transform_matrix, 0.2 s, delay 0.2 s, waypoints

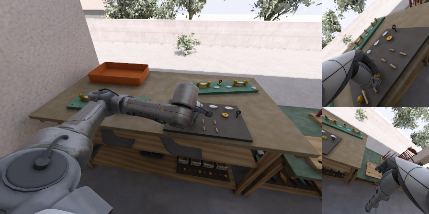R 501 -452 254, 0 0 -100, 100 0 0, 104, tips 9 -10 133, 25 112 135, 7 113 135, -11 113 131. L 577 126 46, 1 0 -100, -100 1 -1, 12, tips 16 -35 134, 25 -63 136, 6 -64 135, -11 -45 61. Base. Head 29 39. Camera 129 41 482, 68 38 -63, 49 -87 0
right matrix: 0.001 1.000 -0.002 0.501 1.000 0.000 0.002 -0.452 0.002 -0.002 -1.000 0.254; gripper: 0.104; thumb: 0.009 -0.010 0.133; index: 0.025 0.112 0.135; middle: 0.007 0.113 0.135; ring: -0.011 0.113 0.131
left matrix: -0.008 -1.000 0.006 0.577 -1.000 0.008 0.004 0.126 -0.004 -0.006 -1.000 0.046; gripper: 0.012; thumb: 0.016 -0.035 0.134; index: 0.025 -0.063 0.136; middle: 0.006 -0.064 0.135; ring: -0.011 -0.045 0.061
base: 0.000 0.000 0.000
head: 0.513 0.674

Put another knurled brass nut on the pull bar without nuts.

right matrix: 0.001 1.000 -0.002 0.501 1.000 -0.001 0.001 -0.452 0.001 -0.002 -1.000 0.254
left matrix: -0.017 -1.000 -0.001 0.577 -1.000 0.017 0.001 0.126 -0.001 0.001 -1.000 0.066; gripper: 0.000; thumb: 0.017 -0.045 0.131; index: 0.024 -0.057 0.134; middle: 0.007 -0.059 0.133; ring: -0.011 -0.047 0.060
head: 0.511 0.675
